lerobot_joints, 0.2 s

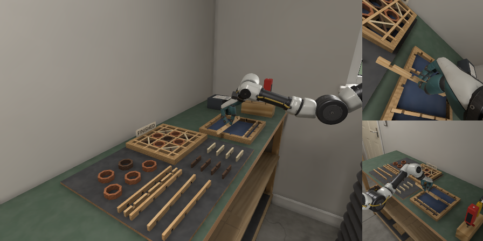R joints 44 -1 63 -16 -77 19, 641 -261 71, -11 -4 -99, 93 -35 -9, 4, tips 14 41 124, 21 58 126, 4 61 126, -10 40 66, -21 39 60. Torso joints 396. Base. Camera 483 732 469, 36 -86 -36, -93 -38 -2
{"j1.pos": 43.8, "j2.pos": -1.5, "j3.pos": 62.9, "j4.pos": -16.0, "j5.pos": -77.1, "j6.pos": 19.1, "grip.pos": 4, "thumb_x.pos": 13.7, "thumb_y.pos": 40.9, "thumb_z.pos": 123.8, "index_x.pos": 21.4, "index_y.pos": 58.1, "index_z.pos": 126.2, "middle_x.pos": 3.6, "middle_y.pos": 60.8, "middle_z.pos": 126.3, "ring_x.pos": -9.6, "ring_y.pos": 40.0, "ring_z.pos": 65.9, "little_x.pos": -20.7, "little_y.pos": 38.8, "little_z.pos": 59.8, "t1.pos": 395.8, "forward.pos": 0.0, "left.pos": 0.0, "turn_left.pos": 0.0}

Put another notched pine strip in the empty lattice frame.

{"j1.pos": 41.5, "j2.pos": 1.5, "j3.pos": 67.4, "j4.pos": -13.0, "j5.pos": -78.6, "j6.pos": 16.5, "grip.pos": 0, "thumb_x.pos": 15.8, "thumb_y.pos": 53.9, "thumb_z.pos": 118.8, "index_x.pos": 20.8, "index_y.pos": 48.7, "index_z.pos": 122.6, "middle_x.pos": 3.9, "middle_y.pos": 56.5, "middle_z.pos": 124.7, "ring_x.pos": -9.8, "ring_y.pos": 39.4, "ring_z.pos": 66.0, "little_x.pos": -21.3, "little_y.pos": 38.8, "little_z.pos": 59.8, "t1.pos": 395.7, "forward.pos": -0.1, "left.pos": 0.2, "turn_left.pos": 0.0}
